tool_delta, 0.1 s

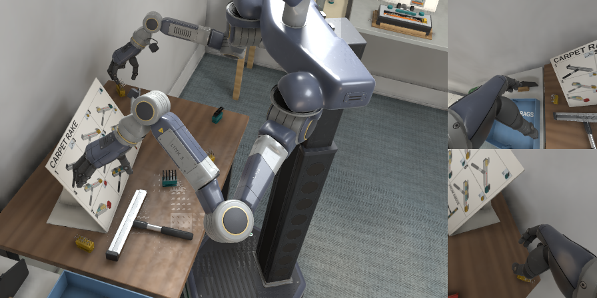R -264 1076 1459, 0 100 -1, -92 0 -40, 45, tips 15 17 124, 24 77 126, 6 77 125, -10 41 66, -21 39 59. L -206 878 797, 0 100 0, 97 0 24, 96, tips 15 12 123, 21 -106 124, 4 -106 125, -13 -107 122, -28 -104 102. Base. Camera 1238, 7 69 72, 100 -10 0

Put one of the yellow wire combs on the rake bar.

R451496526500499497488t500502500i500498500m500498500r500499500l500501500 L500500500 B500500500
